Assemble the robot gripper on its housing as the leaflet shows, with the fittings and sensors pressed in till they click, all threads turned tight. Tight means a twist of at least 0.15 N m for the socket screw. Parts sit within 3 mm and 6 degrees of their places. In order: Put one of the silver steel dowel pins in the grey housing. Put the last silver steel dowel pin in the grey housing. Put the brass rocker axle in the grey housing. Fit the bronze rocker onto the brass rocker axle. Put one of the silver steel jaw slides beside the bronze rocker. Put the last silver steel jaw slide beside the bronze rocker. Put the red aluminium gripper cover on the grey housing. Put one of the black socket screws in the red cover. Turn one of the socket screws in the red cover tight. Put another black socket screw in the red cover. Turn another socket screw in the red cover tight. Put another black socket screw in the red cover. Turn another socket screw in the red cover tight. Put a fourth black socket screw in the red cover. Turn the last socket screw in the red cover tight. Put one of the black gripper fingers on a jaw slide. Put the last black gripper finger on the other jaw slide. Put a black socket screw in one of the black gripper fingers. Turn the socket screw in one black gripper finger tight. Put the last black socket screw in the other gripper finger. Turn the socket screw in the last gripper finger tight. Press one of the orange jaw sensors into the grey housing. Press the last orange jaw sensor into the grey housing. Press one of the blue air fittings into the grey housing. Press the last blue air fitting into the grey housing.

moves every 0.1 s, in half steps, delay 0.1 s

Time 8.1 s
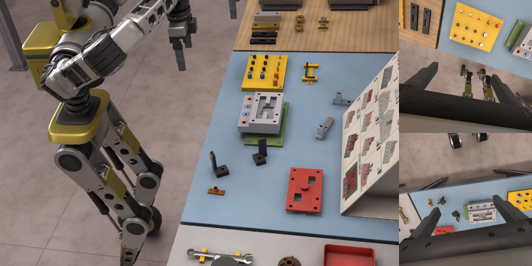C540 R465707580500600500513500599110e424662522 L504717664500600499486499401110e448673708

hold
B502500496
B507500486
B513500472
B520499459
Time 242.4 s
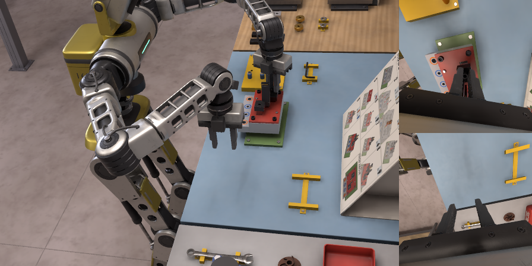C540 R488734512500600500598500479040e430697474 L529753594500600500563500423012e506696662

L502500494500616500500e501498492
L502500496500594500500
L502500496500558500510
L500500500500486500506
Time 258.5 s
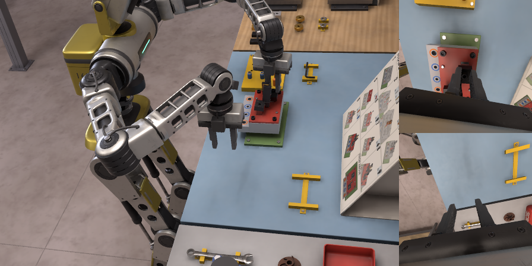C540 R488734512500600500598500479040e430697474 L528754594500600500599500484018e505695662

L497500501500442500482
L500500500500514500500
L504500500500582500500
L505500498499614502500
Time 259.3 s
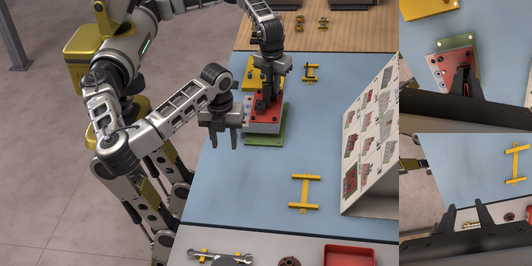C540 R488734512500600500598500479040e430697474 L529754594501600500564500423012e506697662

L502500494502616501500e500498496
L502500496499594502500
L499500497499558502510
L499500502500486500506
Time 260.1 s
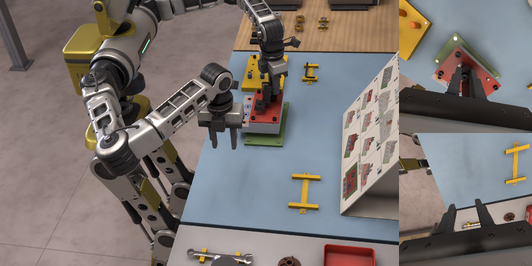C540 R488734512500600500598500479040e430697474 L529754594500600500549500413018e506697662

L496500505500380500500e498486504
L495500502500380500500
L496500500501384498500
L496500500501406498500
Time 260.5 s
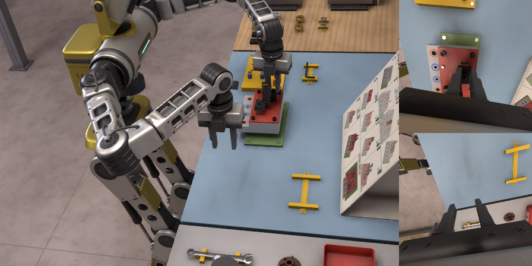C540 R488734512500600500598500479040e430697474 L528754594500600500599500484018e505695662

L497500501498442499482
L500500500500514500500
L504500500500582500500
L505500498500614500500
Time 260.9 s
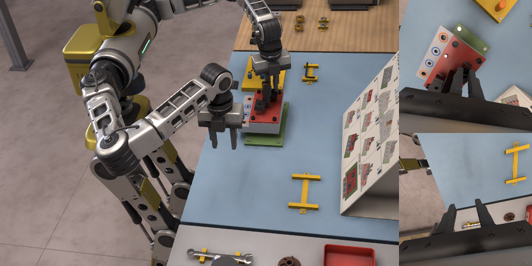C540 R488734512500600500598500479040e430697474 L528754594500600500600500501012e505695663

L505500498499620502500
L504500495501620503500
L504500495502620501500
L502500494500620500500
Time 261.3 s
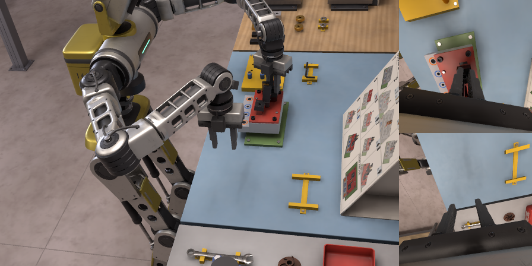C540 R488734512500600500598500479040e430697474 L529754594500600500564500423012e506697662

L502500496500616500500
L500500496500594500500
L499500497502558501510
L500500500502486501506
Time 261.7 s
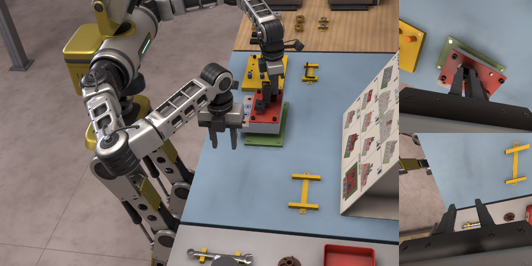C540 R488734512500600500598500479040e430697474 L529754593501600500494500400012e506698661

L500500504500418500500e499490502
L498500506498386499500
L498500506500380500500
L498500506500380500500
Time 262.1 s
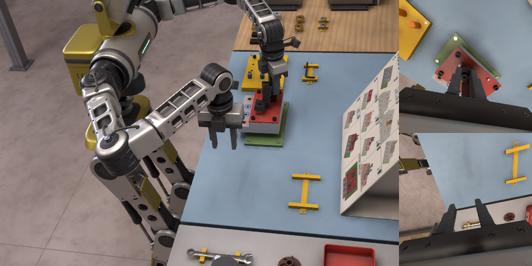C540 R488734512500600500598500479040e430697474 L529754593500600500549500413018e506696662

L496500505500380500500
L495500502501380498500
L496500500501384498500
L496500500498406499500
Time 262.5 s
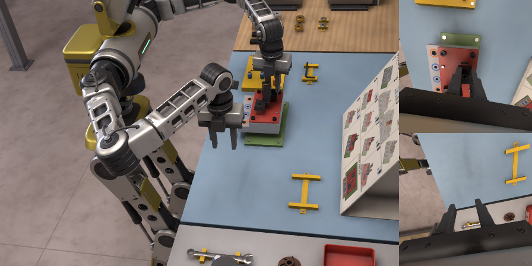C540 R488734512500600500598500479040e430697474 L528754594500600501599500484018e506696662

L497500501498442499483e499490502
L500500500500514500500
L503500499502582501500
L505500498500614500500
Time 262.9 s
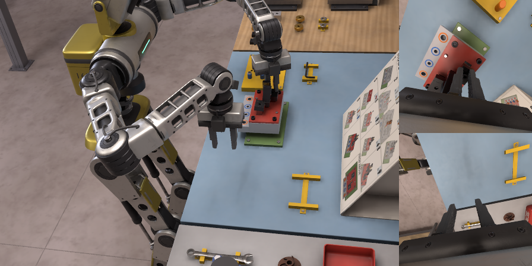C540 R488734512500600500598500479040e430697474 L528754594500600500600500501012e505695663

L505500498499620502500
L503500497501620503500
L502500494502622501500
L502500494500622500500
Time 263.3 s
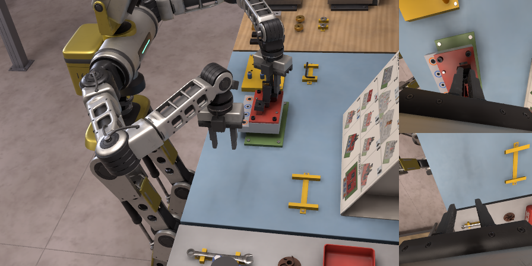C540 R488734512500600500598500479040e430697474 L529754594500600500564500423012e506697662

L502500494499616502500
L502500496502592501500
L501500498500558500510
L499498502500486500506
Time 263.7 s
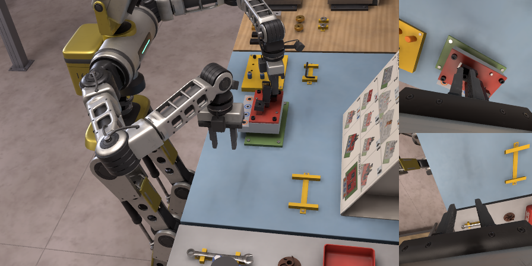C540 R488734512500600500598500479040e430697474 L529754593500600500494500400012e506698661

L498498504500418500500e499490502
L498500506500386500500
L498500506500380500500
L498500506501380498500
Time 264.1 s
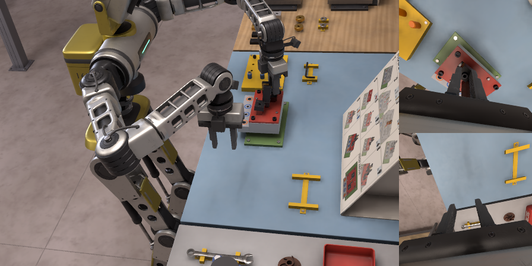C540 R488734512500600500598500479040e430697474 L529754594500600500549500413018e506697662

L497500503501380498500
L495500502500380500500
L495500502498384499500
L496500500498406499500e499490502
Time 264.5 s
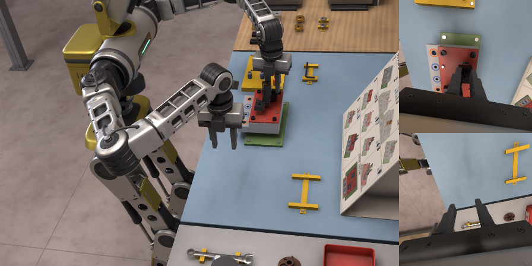C540 R488734512500600500598500479040e430697474 L528754594500600500599500484018e505696663

L498500499500434500500
L498500499500464500500
hold
hold
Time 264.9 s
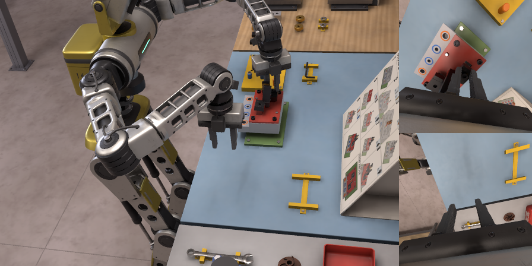C540 R488734512500600500598500479040e430697474 L527754594500600500597500525018e505695663

hold
L503500499500550500482
L504500500502600501500
L506500501502618501500
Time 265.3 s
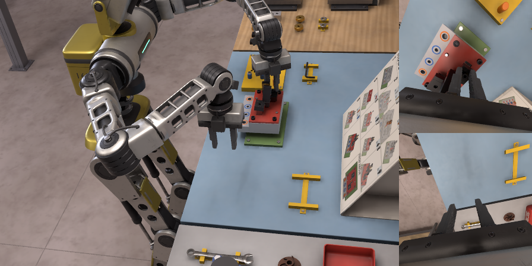C540 R488734512500600500598500479040e430697474 L528754594500600500600500501012e505695663

L505500498500620500500
L503500497500620500500
L504500495500620500500
L502500494501620503500
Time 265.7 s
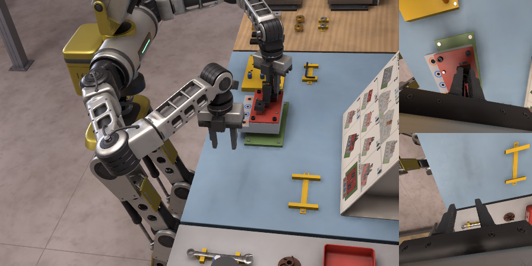C540 R488734512500600500598500479040e430697474 L529754594501600500564499423012e506697662

L502500494501616503500
L500500496502594501500
L499500497500558500510
L499500502500486500505e499492502
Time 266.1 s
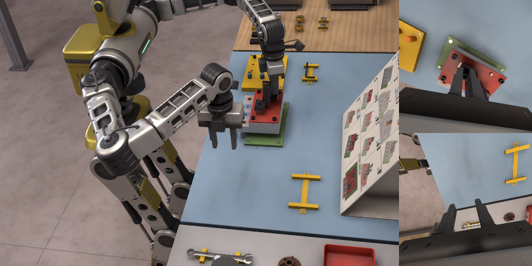C540 R488734512500600500598500479040e430697474 L529754593500600500494500400012e506698661

L500500504500418500500
L498500506501386498500
L498500506501380498500
L498500506500380500500
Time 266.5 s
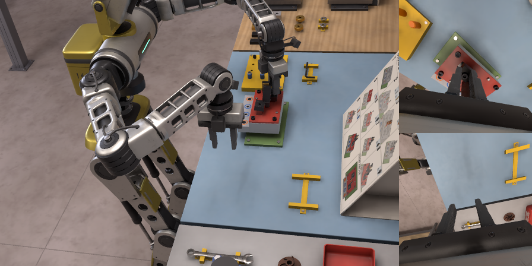C540 R488734512500600500598500479040e430697474 L529754593500600500549500413017e506697662

L497500503500380500500
L495500502500380500500
L496498500499384497500e498488504
L496500500499406497500
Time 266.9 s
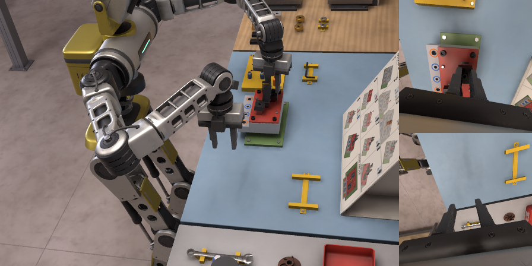C540 R488734512500600500598500479040e430697474 L528754594500600500599500484017e505695663

L496500500500442500483
L500500500499514502500
L504500500500582500500
L505500498500614500500
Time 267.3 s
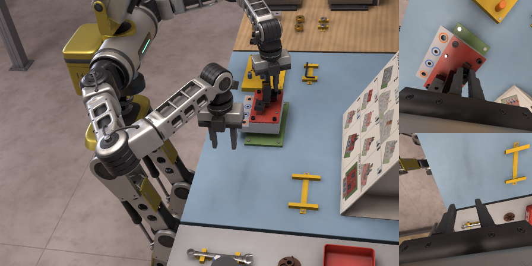C540 R488734512500600500598500479040e430697474 L528754594500600500600500501012e505695663

L505500498502620501500
L504500495502620501500
L504500495499620502500
L502500494499620502500
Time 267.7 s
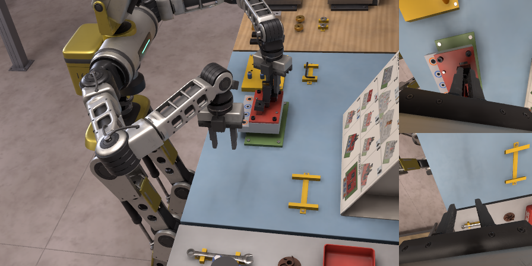C540 R488734512500600500598500479040e430697474 L529754594500600500564500423012e506697662

L502500496500616500500
L502500496500594500500
L501500498502558501510
L499500502502486501506e500488496
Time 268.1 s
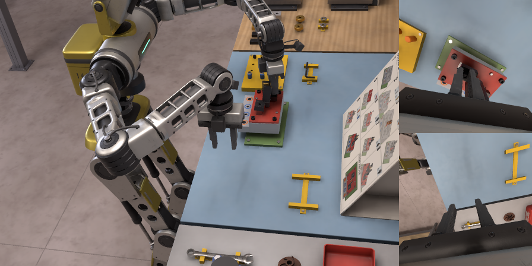C540 R488734512500600500598500479040e430697474 L529754593500600500494500400012e506698661

L498500504500418500500
L498498506498386499500
L498498506500380500500
L498500506500380500500
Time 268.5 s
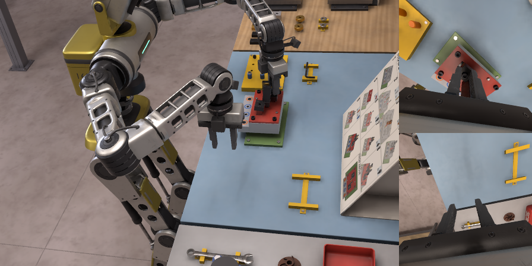C540 R488734512500600500598500479040e430697474 L529754594500600500549500413018e506696662

L497502503501380498500
L495500502501380498500
L494500499500384500500
L496500500498406499500
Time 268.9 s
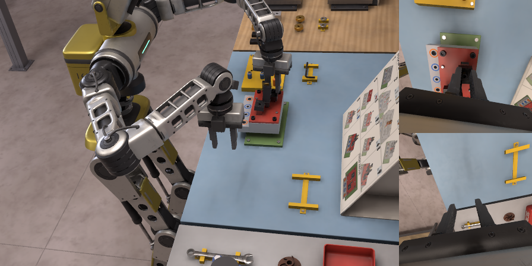C540 R488734512500600500598500479040e430697474 L528754594500600500599500484018e505696662

L497500501500442500482
L502500501500514500500
L504500500500582500500
L505500498500614500500
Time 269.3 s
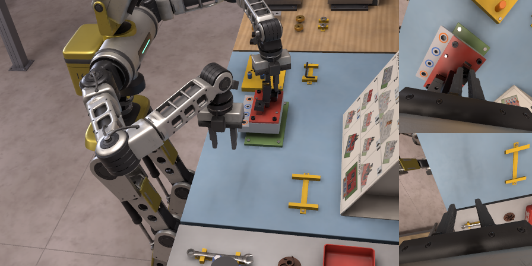C540 R488734512500600500598500479040e430697474 L528754594500600500600500501012e505696663

L506500496500620500500e501498494
L504500495500622500500
L504500495500622500500
L504500495501620503500
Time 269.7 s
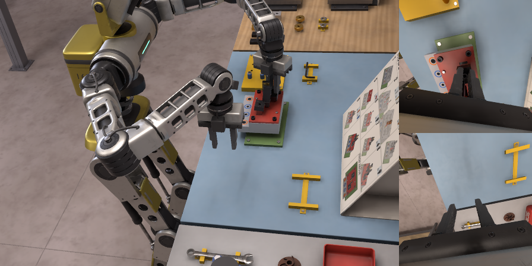C540 R488734512500600500598500479040e430698474 L529754594501600500564500423012e506696662

L502500494502616501500
L500500496500596500500
L499500497500560500510
L500500500500486500506
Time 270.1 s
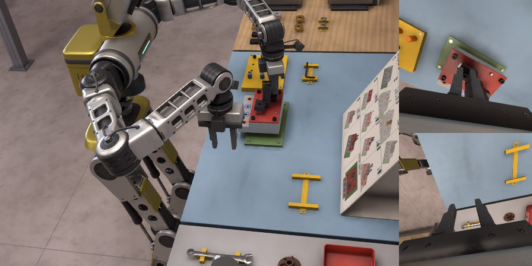C540 R488734512500600500598500479040e430698474 L529754593500600500493500400014e506698661

L500500504500418500500
L499500506498386499500
L498500506498380499500e499490506
L498500506500380500500
